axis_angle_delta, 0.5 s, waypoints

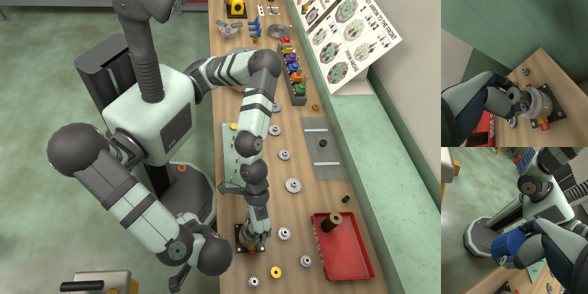R 360 -256 182, 0 0 -100, -91 41 0, 51, tips 12 6 105, 18 69 105, 3 70 105, -10 65 102. L 486 -119 99, -1 0 -100, -77 63 1, 30, tips 13 -19 104, 17 -61 105, 3 -62 105, -10 -55 102. Base. Camera 504 -369 845, -28 49 -83, 84 54 4

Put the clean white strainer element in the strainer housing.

right position: 0.0 0.0 0.0; gripper: 3.6; thumb: 0.2 3.3 -0.7; index: -0.2 -1.9 -0.3; middle: 0.1 -1.0 -0.2; ring: 0.0 -0.4 -0.1
left position: 0.0 -0.1 -0.6; rotation: 0.33 0.31 0.89 0.5; gripper: 3.2; thumb: 0.0 0.2 -0.1; index: 0.0 -0.1 0.0; middle: 0.0 -0.1 0.0; ring: 0.0 -0.2 0.0
base: 0.0 0.0 0.0
